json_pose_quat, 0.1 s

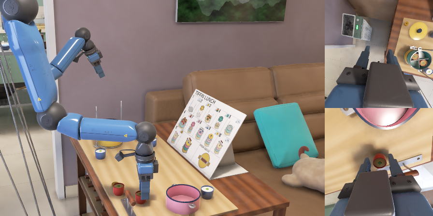R 432 -403 852, 0 0 -100, -27 -96 0, 54. L 484 381 1108, 41 16 -90, 2 -99 -17, 51. Base. Camera 3 -1484 1539, 39 87 -31, 91 -40 3
{"right": {"position": [0.432, -0.403, 0.852], "rotation": [0.002, -0.991, 0.135, 0.000], "gripper": 0.054}, "left": {"position": [0.484, 0.381, 1.108], "rotation": [0.086, -0.974, 0.006, -0.208], "gripper": 0.051}, "base": [0.000, 0.000, 0.000]}

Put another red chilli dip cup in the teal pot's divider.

{"right": {"position": [0.431, -0.402, 0.851], "rotation": [0.003, -0.990, 0.139, 0.000], "gripper": 0.032}, "left": {"position": [0.485, 0.381, 1.108]}}
